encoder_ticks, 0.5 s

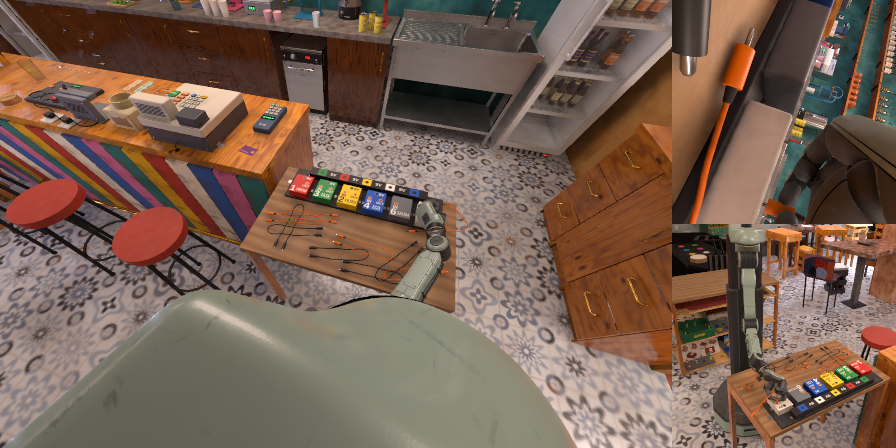R joints 2 15 78 59 -31 -137, 794 53 70, 92 -22 -33, 25 97 6, 0, tips 20 43 128, 25 67 131, 8 54 76, -14 51 68. Torso joints 670. Base. Head 38 57. Camera 83 43 817, 44 34 -83, 61 -79 0
2074,2213,2931,2724,1696,488,0,20,43,128,25,67,131,8,54,76,-14,51,68,670,0,0,2048,2475,2692

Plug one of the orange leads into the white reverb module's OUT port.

2073,2215,2908,2746,1704,459,0,25,65,115,29,45,116,8,54,75,-14,52,68,669,0,0,2048,2473,2692
